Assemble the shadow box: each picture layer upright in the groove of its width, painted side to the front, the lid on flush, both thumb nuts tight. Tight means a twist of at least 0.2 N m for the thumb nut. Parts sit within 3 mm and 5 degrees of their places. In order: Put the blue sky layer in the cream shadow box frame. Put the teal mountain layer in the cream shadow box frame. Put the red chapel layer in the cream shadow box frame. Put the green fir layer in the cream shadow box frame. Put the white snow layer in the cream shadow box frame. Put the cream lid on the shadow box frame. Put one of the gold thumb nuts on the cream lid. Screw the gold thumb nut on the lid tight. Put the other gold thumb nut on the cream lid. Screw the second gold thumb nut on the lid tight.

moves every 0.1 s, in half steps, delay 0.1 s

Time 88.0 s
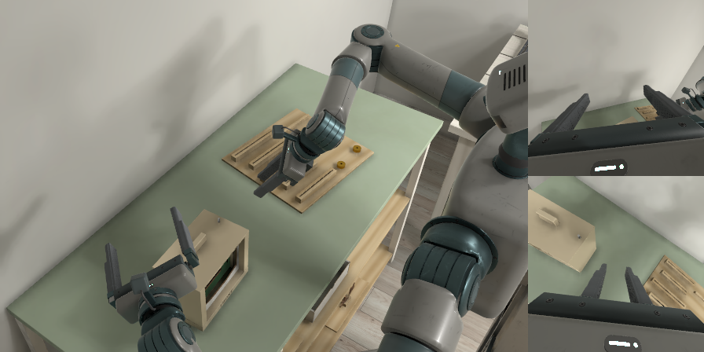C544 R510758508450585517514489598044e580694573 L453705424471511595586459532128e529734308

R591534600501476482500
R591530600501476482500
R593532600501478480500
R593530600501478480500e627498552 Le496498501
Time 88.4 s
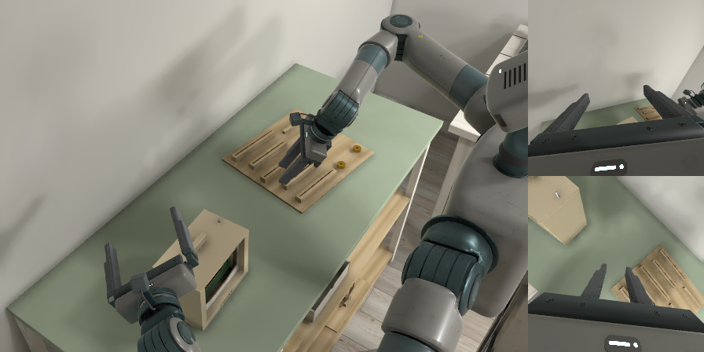C544 R525763525457590511498488599044e602694588 L453705424471511595586459531128e530733308

R591530598501478480500e626496545
R591528598501478482500e627496537
R591528600501476482500
R592528602501476482500
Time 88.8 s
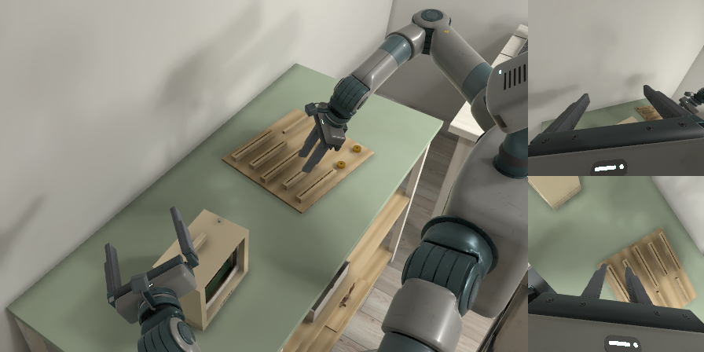C544 R543769545468595505481488598044e631694598 L452705424471511595586459532128e530733308

R592530602501476482500
R592530602501478480500
R593532600501478480500e595502503 Le496496501
R593532600501478480500e589502500
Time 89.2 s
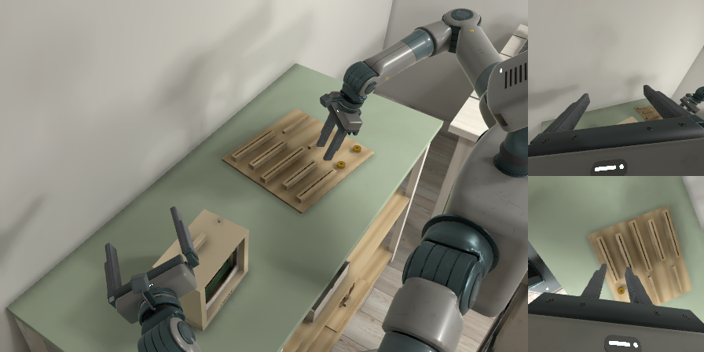C544 R559775563478598502467491594044e650695600 L453705424471511595586459532128e530733308

R591532600501476482500e578504497
R591534600501476482500e570508495
R589536599501476482500e560508494
R585540592503480482500e549510495
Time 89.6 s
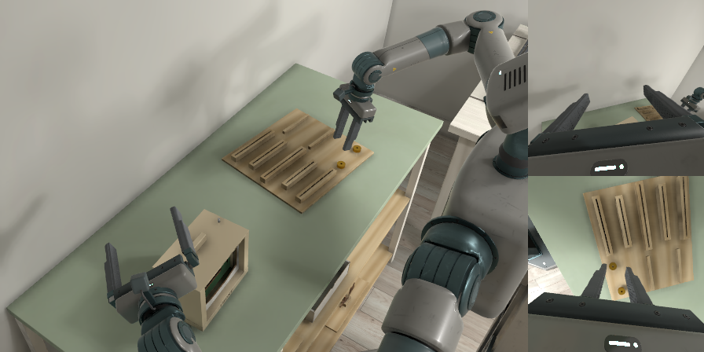C544 R572780578488599500454495589044e661696599 L453705424471511595586459532128e529733308

R573540580502482484500e537508496
R560538562503486488500
R543536547502490492500
R525534528502494494500
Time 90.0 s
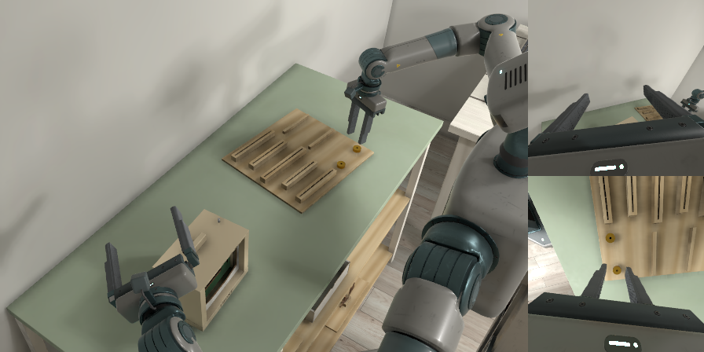C544 R586788594498600500443499582044e670698598 L453705424470511595586459532128e529733308

R513532514
R505524504
R502516501
hold
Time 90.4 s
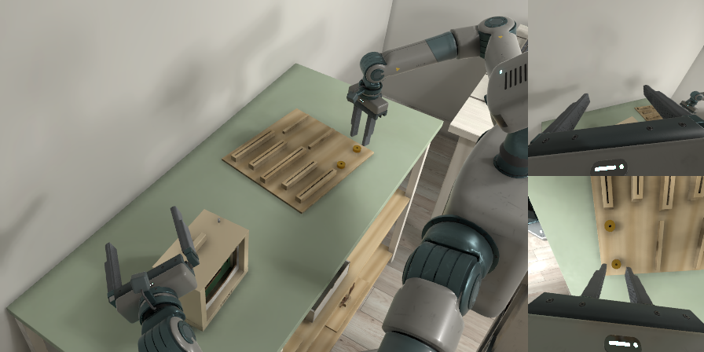C544 R589793597500600500442500581044e670699598 L453705424470512595586459532128e529733308

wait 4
R501498498
R501500498
hold
R501500498
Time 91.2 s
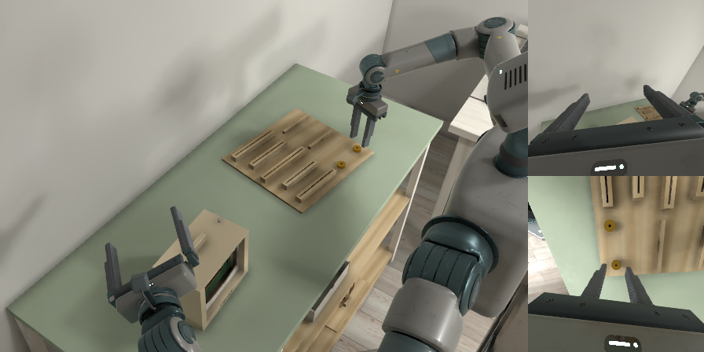C544 R589794597500600500442500581044e669700598 L453705424470511595586459532128e529733308

hold
hold
R499516498
R499532498
R499542498
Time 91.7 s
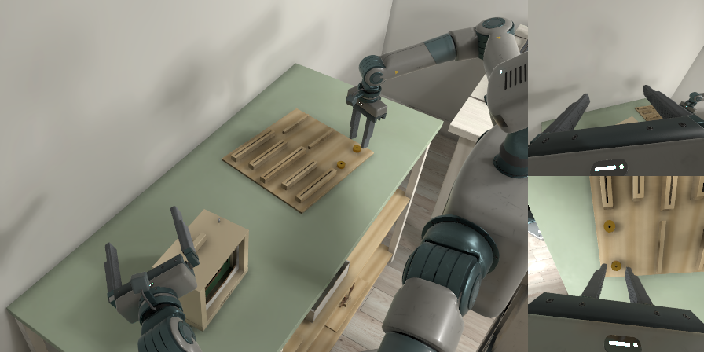C544 R588796596500600500442500581044e669700598 L453705424470511595586459532128e529733308

R500538500
R502530501
R502520501
R501512498
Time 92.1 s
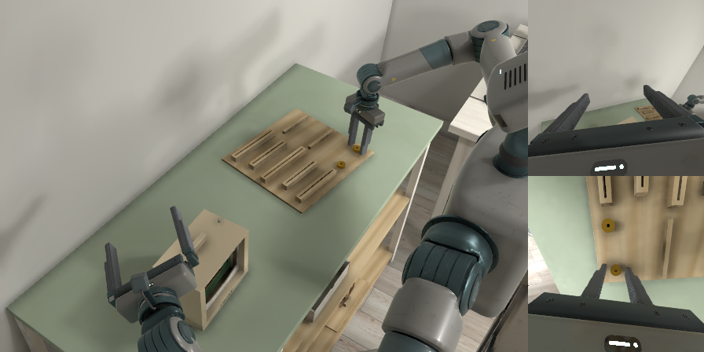C544 R588803596500600500442500581044e667703599 L453705424470511595586459532128e529733308

hold
hold
R502498501500498500460
R502498501500498500460
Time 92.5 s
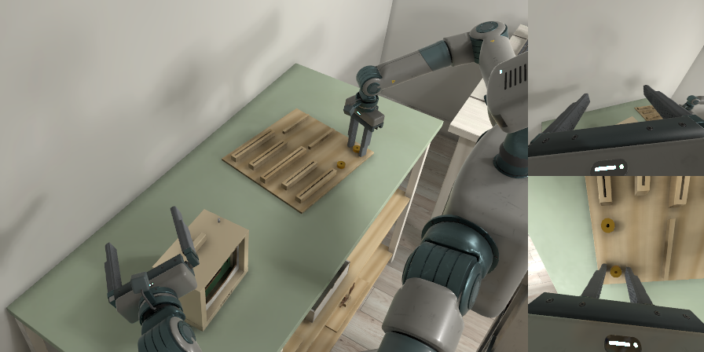C544 R588804596500600500442500581030e666703599 L453705424470511595586459532128e529733308

R502498501500500500470
hold
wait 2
R499488496499492502500
R493476488499482502500
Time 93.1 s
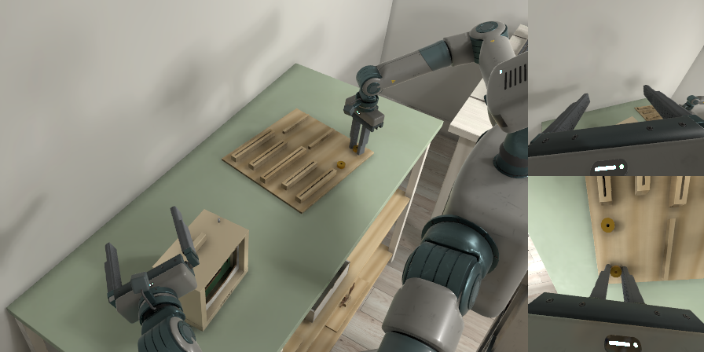C544 R588803596500600500441500581026e666703599 L453705424470511595586459532128e529733308

R473464470500470500500
R454458450500462500500e448482506
R432456429500456500500
R424454417500454500500
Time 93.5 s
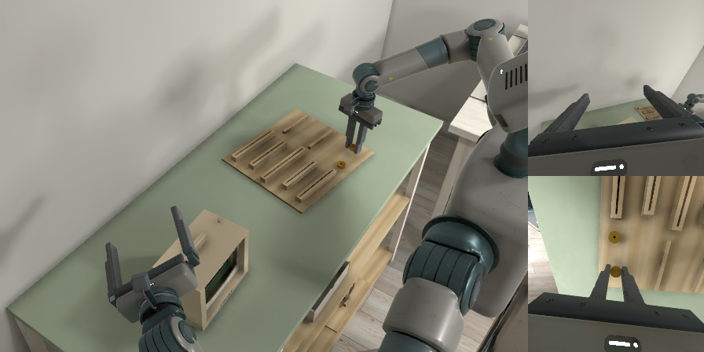C544 R581797589500600500425500567026e660700599 L453705424470512595586459532128e529733308

R417454409500454500500
R415454408500454500500
R415456408500454500500e391480497
R416456406500454500500e389480490
